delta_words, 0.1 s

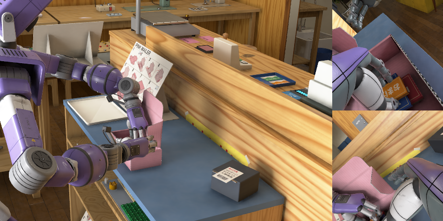R -87 731 1536, -15 26 95, 99 0 16, 96, tips 15 -12 123, 21 106 124, 4 106 125, -13 107 121. L -96 825 1698, 0 100 0, -41 0 91, 29, tips 15 -22 124, 23 -67 125, 5 -67 125, -10 -43 56. Base. Camera 1670, 1 37 93, 100 -3 0

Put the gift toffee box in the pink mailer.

R right 1 away 1 tipaway 0t500500500i500500500m500500500r500500500 L left 2 down 8 away 1 tipaway 0 close 15t505459483i498520493m500518492r500500500 B500500500
